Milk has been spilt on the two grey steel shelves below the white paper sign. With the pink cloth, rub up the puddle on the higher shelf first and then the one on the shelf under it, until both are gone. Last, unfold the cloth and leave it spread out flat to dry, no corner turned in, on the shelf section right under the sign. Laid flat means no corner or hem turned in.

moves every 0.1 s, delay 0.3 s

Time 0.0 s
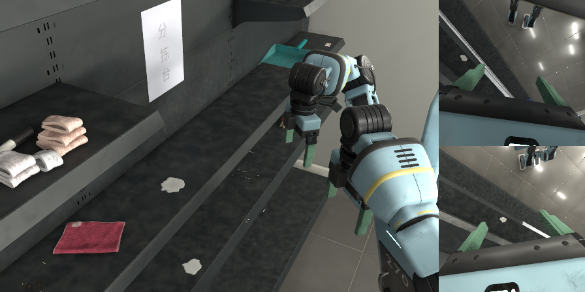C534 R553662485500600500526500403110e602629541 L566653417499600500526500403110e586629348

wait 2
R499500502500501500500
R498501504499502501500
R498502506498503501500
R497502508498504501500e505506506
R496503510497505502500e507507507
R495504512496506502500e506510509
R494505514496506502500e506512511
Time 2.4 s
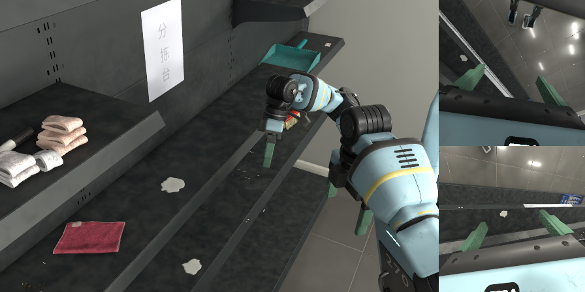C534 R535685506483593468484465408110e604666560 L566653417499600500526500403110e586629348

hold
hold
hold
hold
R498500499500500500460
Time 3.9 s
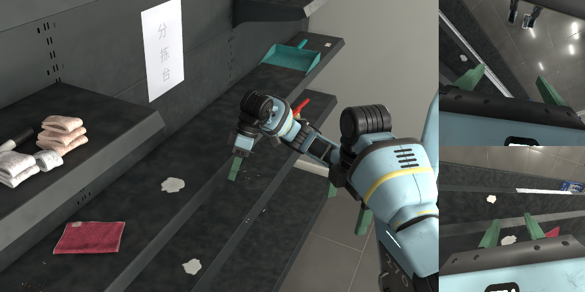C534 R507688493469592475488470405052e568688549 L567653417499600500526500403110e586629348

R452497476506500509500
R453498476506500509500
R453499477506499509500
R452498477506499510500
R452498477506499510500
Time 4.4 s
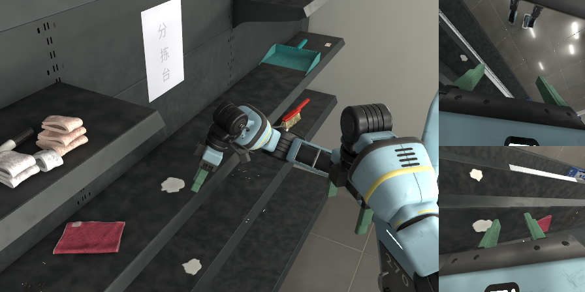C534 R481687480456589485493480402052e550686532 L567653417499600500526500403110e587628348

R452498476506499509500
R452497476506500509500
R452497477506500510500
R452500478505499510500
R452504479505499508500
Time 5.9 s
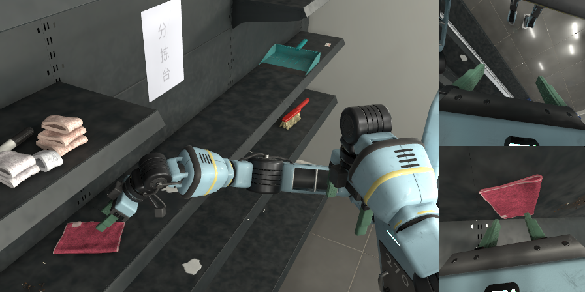C534 R424695455432573501499501400052e532676479 L567653417499600500526500403110e586629348

R499501500
R499504500
R500505500
R500506501
R500506500
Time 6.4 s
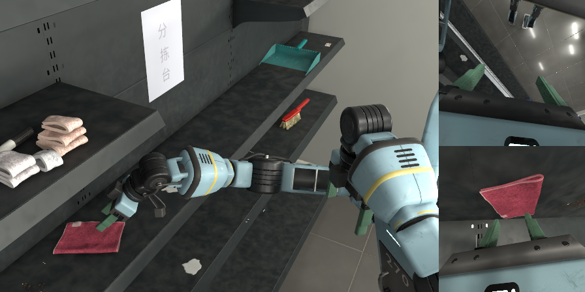C534 R424696455432573501498501400052e532676479 L567653417499600500526500403110e586629348

R500506500
R500505500
R500505500
R500506500
R500506500
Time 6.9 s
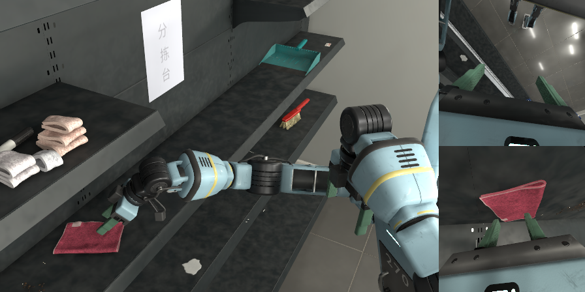C534 R424699455432573501498501400052e531678480 L566653417499600500526500403110e586629348

R500506500
R500506500
R500506500
R500506500
R500506500
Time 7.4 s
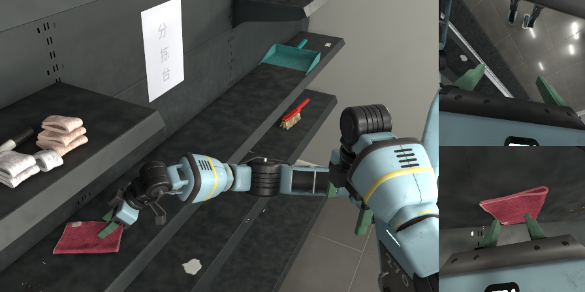C534 R424702455432573501498501400052e531680481 L566653417499600500526500403110e586629348

R500506500
R499505500
R499505500
R500506499
R500507500
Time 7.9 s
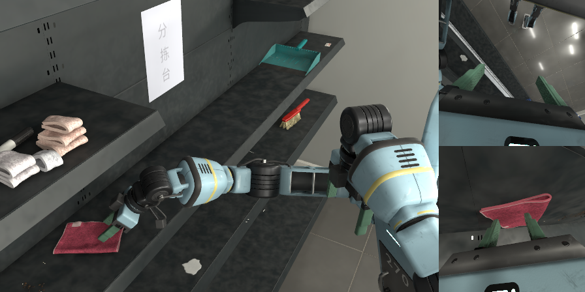C534 R424705455432573502498501400052e531682482 L566653417499600500526500403110e586629348

R500500500
hold
hold
hold
hold
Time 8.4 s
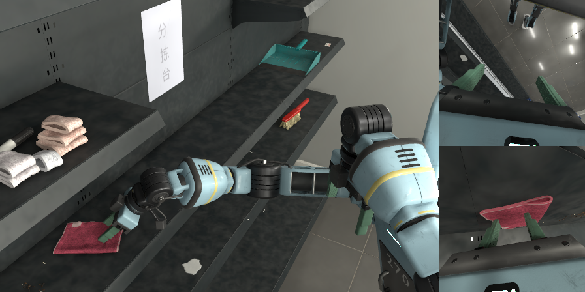C534 R424706455431573502499501400052e531683482 L567653417499600500526500403110e586629348

hold
R503501504499501500500
R508502512499503500500
R514502523500505499500
R520503531500507499500
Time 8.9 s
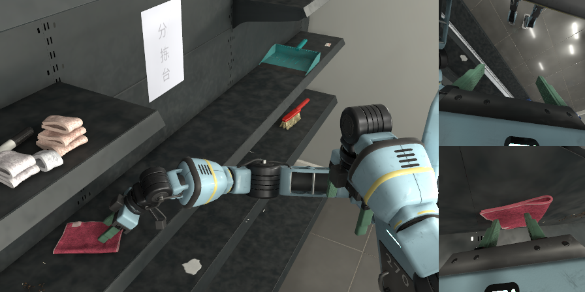C534 R424706455432573501498500400052e531682482 L567653417499600500526500403110e586629348

R523503535500509499500
R524504536500509499500
R524504536500509499500
R524504537500509499500
R523504537500509499500
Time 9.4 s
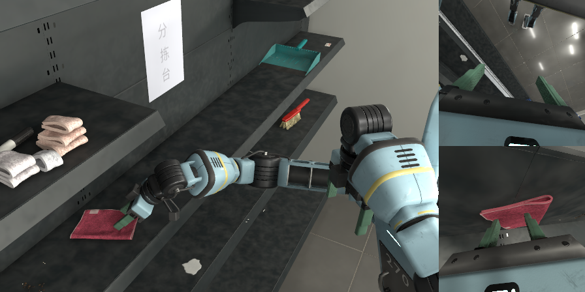C534 R433706469432573509486500401052e534687500 L567653417499600500526500403110e586629348

R523504537500509499500
R523504538500510498500
R523504538500510498500
R522504537500509499500
R522504538500509499500
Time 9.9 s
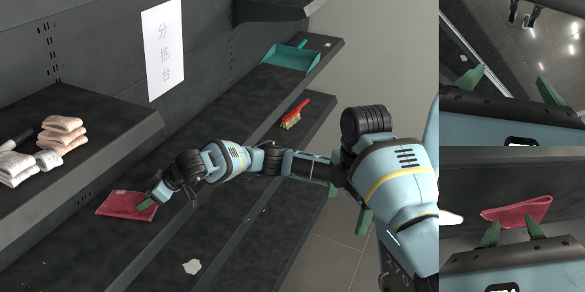C534 R447706487434572520471500404052e541690518 L567653416499600500526500403110e586629348

R522504538500510499500
R522504538500510499500
R522504536500507498500
R523504531499504498500
R520504517
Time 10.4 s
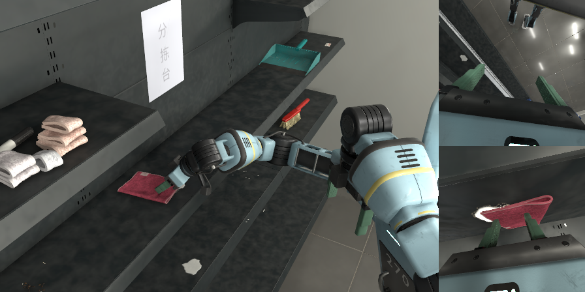C534 R459705507438572531455500411052e550690532 L567653416499600500526500403110e586629348

R513503499
R504504484
R494504476500500499500
R486503479
R481503487
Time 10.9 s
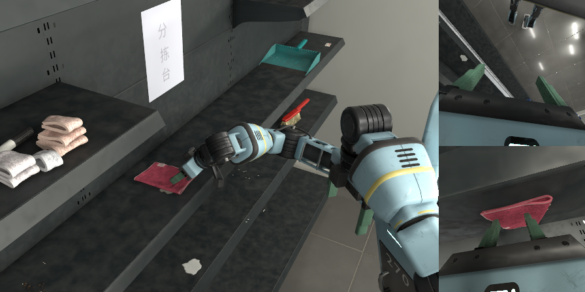C534 R469705515441573534450500413052e559689542 L567653417499600500526500403110e586629348

R482503498
R487503510
R495503519
R505504524
R512503521
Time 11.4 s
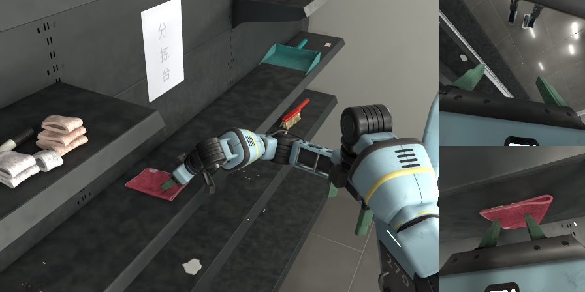C534 R462705509441573534450500413052e552690534 L567653416499600500526500403110e586629348

R517503514
R516504503
R512504491
R504503482
R494503476
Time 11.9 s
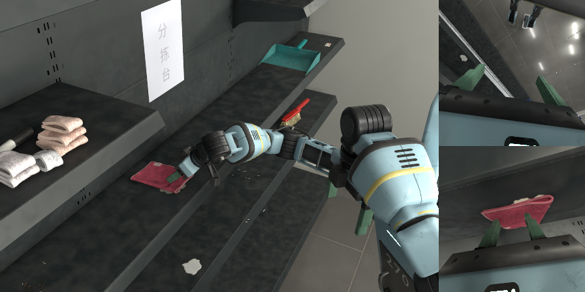C534 R466705517440573534450500413052e558689541 L567653417499600500526500403110e586629348

R485503479
R481503486
R483503498
R487503510
R495504519
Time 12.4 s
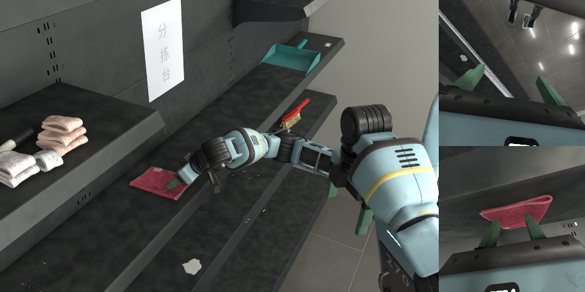C534 R465705508441573534450500413052e554690537 L567653416499600500526500403110e586629348

R505503524
R512503521
R517504514
R516503503
R512503491
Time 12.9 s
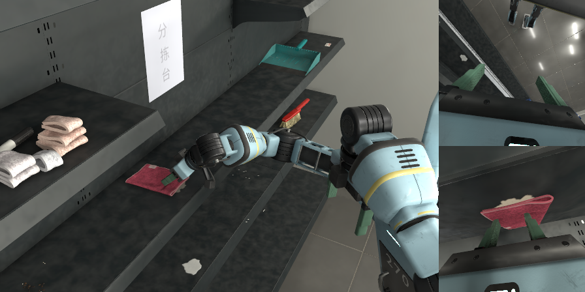C534 R463705515441573534450500413052e555690537 L567653416499600500526500403110e586629348

R502503486
R489503489
R486503494
R491503497
hold
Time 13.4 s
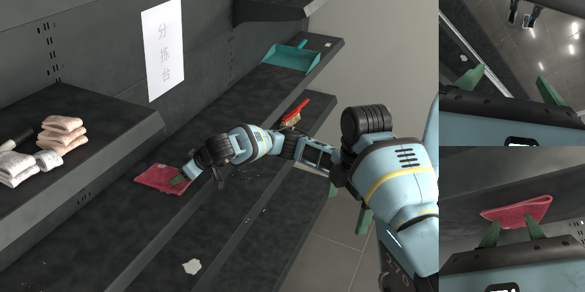C534 R468705514441573534450500413052e558690541 L567653417499600500526500403110e586629348

hold
hold
R507503501
R521504504
R525504501
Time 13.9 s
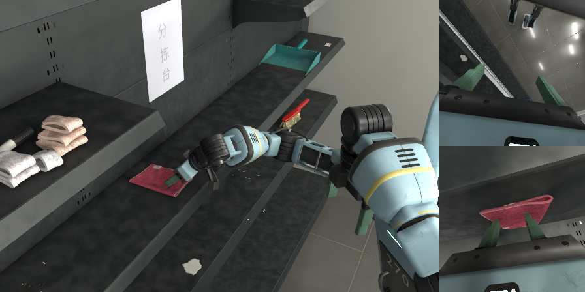C534 R465705513441573534450500413052e555690538 L567653417499600500526500403110e586629348

R516504493
R502503484
R492503477
R486503478
R484503485
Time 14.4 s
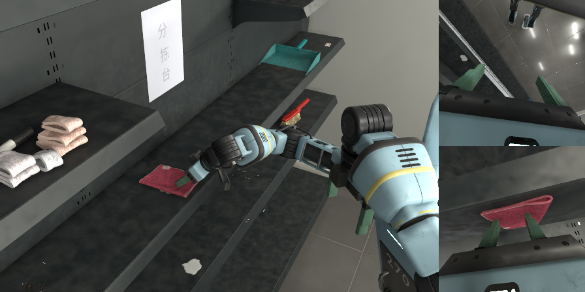C534 R473705511440573534450500413052e560690542 L567653417499600500526500403110e586629348

R486503496
R491503508
R498503517
R506503523
R512504521
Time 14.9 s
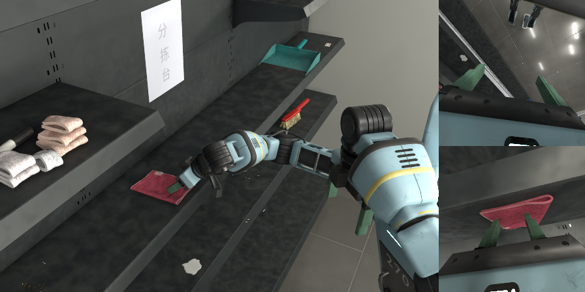C534 R467705505441573534450500413052e553691535 L567653416499600500526500403110e586629348

R515504515
R513503505
R508503493
R500504483
R492503477
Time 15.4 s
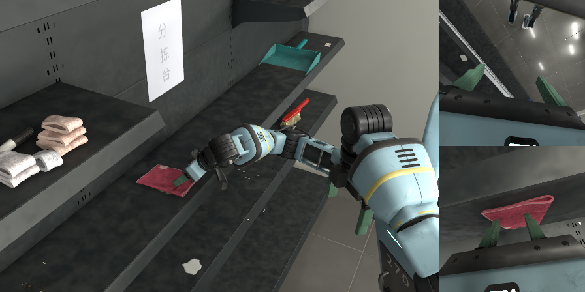C534 R472705513440573534450500413052e559690542 L567653417499600500526500403110e586629348

R486503478
R483503485
R486503496
R491503508
R498503517
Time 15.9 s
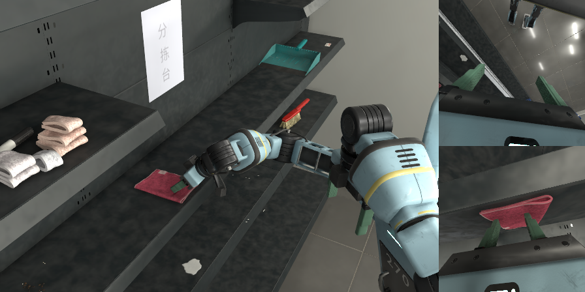C534 R469705505441573534450500413052e555691537 L567653416499600500526500403110e586629348

R506503523
R508503518
R505503504
R501503496
hold
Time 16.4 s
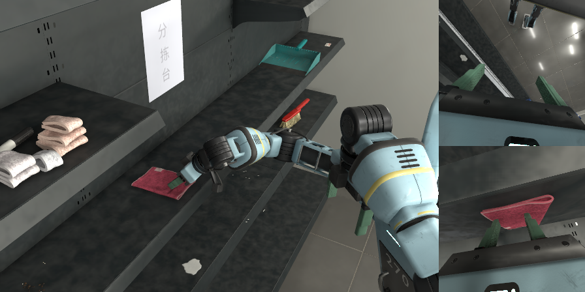C534 R468705511441573534450500413052e556690538 L567653416499600500526500403110e586629348

hold
hold
R498497499500500499490
R495493497499500498490
R490490496498499497490
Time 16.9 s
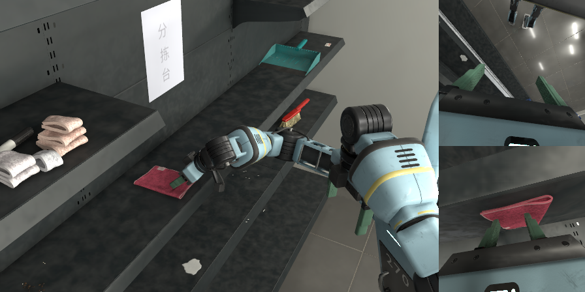C534 R469705511441573534450500413052e557690539 L567653417499600500526500403110e586629348

R485490495497499496494
R481493494496500494500
R479498493496500493500
R478500493496500494500
R479502494497500494500
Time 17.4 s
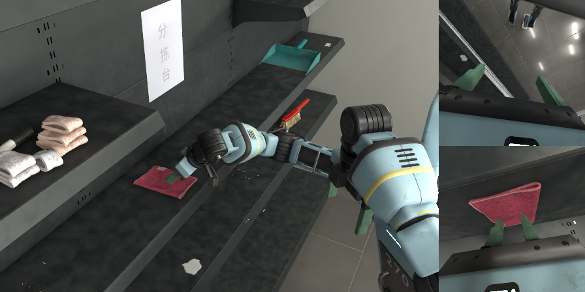C534 R464701509445577531451500413036e552689535 L567653417499600500526500403110e586629348

R485508496498500496500
R492512497499500498500
R497513499499500499500
R498509500
R499505500
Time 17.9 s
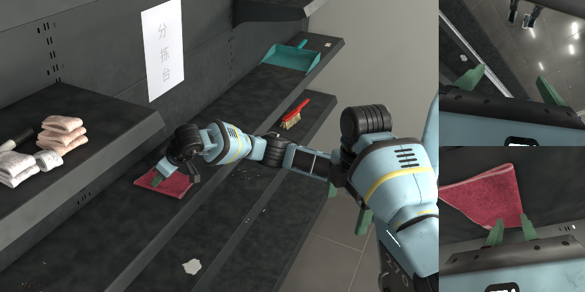C534 R454704506454585527450500413036e544686523 L566653416499600500526500403110e586629348

hold
hold
hold
hold
hold
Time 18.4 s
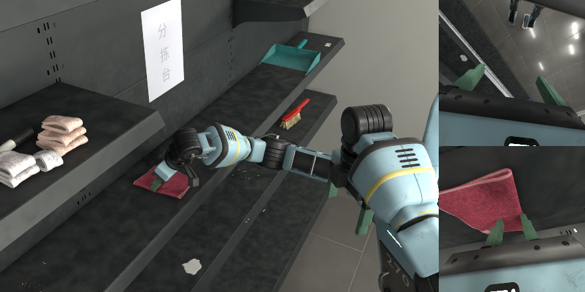C534 R453706506454585526451500413036e543687523 L567653417499600500526500403110e586629348

hold
hold
hold
R500503500500500499490
R500503500500500499490
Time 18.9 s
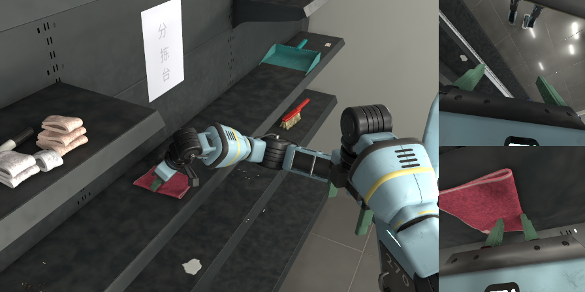C534 R453706506454585526451500413036e543687523 L567653417499600500526500403110e586629348

R499503500500500500490
R499503501500500500490
R500503501500500500490
R500503500499500500492
R500503500499500499492
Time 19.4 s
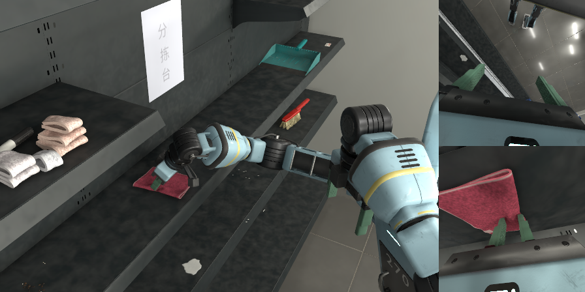C534 R453706505454585526451500413019e543687523 L567653417499600500526500403110e586629348

R500503501500500499500
R499503500500500500495
hold
R500503501
R500503501500500499500
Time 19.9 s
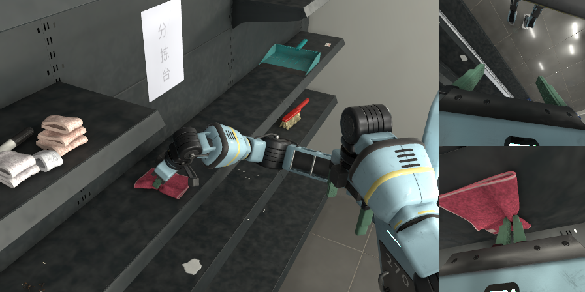C534 R453706506454585526451500413004e543687523 L567653417499600500526500403110e586629348

hold
hold
R503490501
R507479502
R512465502501500501500
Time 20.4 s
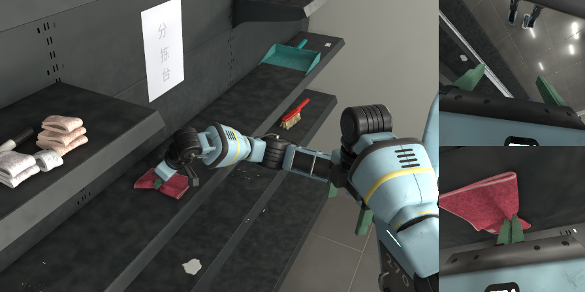C534 R453706505454585526451499413004e543687523 L567653416499600500526500403110e586629348

R517458501502500501500
R523457496503500503500
R527462491504498506500
R527469490504498507500
R524475490503498506500e509489511
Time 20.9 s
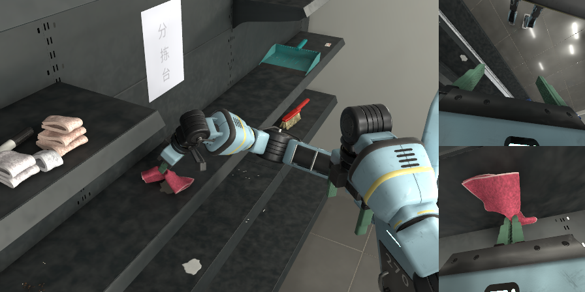C534 R459690506453584527451500413004e544682524 L567653417499600500526500403110e586629348

R519483492503498504500
R513488494502499503500
R506495496
hold
hold
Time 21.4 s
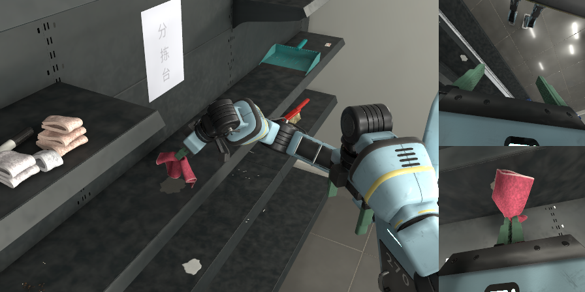C534 R472675501443576530454501411004e548676530 L567653417499600500526500403110e587628348

hold
hold
R500500500
hold
hold
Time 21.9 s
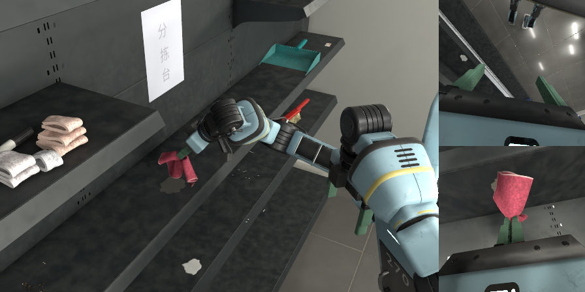C534 R473674500442576530454501411004e548676530 L567653417499600500526500403110e587628348

hold
hold
hold
hold
hold
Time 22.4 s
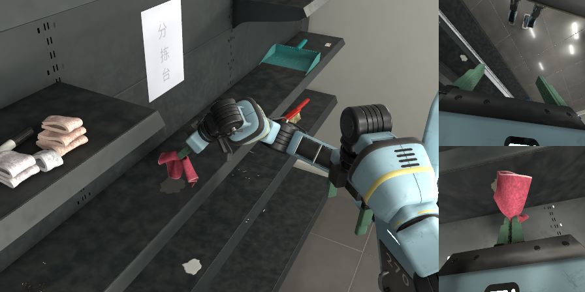C534 R473674500442576530454501411004e548676530 L567653417499600500526500403110e587628348

hold
hold
hold
hold
hold
